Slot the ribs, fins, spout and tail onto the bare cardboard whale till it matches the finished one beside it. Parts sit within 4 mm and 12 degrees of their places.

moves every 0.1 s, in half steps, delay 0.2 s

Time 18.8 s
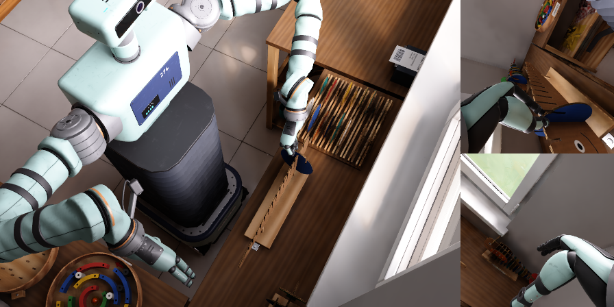C565 R457704290500600500582500443080t513490603i518589604m503590605e370690299 L526792388529594483545502589003t512472605i513451607m505463559e533725484

L508490530500472500500
L508502530501466502500m500500501
L508506530501464502500
L508508530500464500500
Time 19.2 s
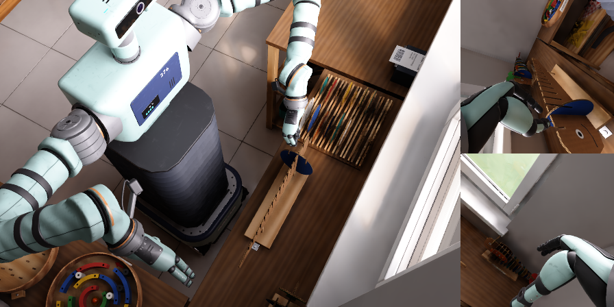C565 R456703290500600500582500443080t513490603i518589604m503590605e370690299 L528787394531594488531502595005t513473604i513448605m505463561e531723490

L507506528500464500500
L507506528500464500500
L508506530500464500500
L508506530500464500500
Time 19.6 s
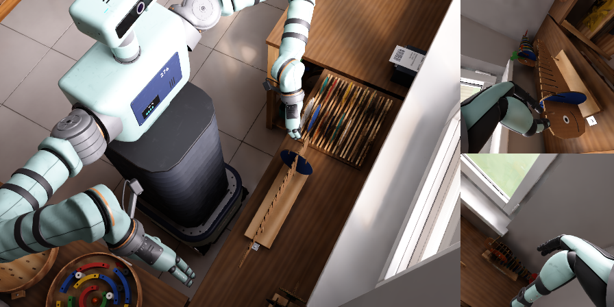C565 R457703290500600500582500443080t513490603i518589604m503590605e370690299 L530788400533594497504502600005t513473604i513448605m505463562e529726494

L508508530500464500500
L508508530501464502500
L508506530501464502500
L510506529500464500500
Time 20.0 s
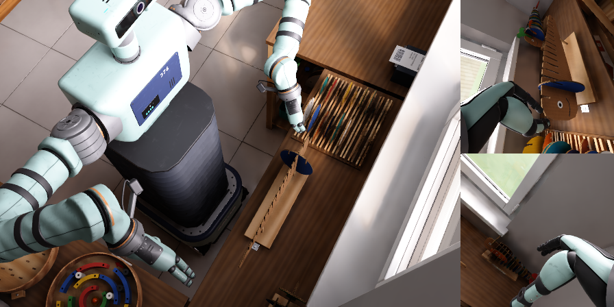C565 R457703290500600500582500443080t513490603i518589604m503590605e370690299 L532791407532595506476502597005t513473604i513448605m505463562e527728497

L507508528500464500500
L507508528500466500500
L510506529500466500500
L511506531503464501500e503504494
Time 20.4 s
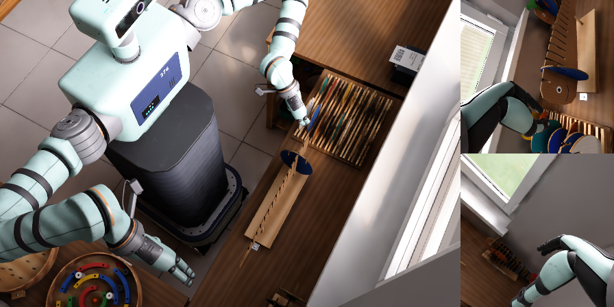C565 R457703290500600500582500443080t513490603i518589604m503590605e370690299 L534793413528595514451502587005t513473604i513448605m505463562e527731498

L508508530503464501500
L510508529500464500500
L510508529500464500500
L507508528500466500500
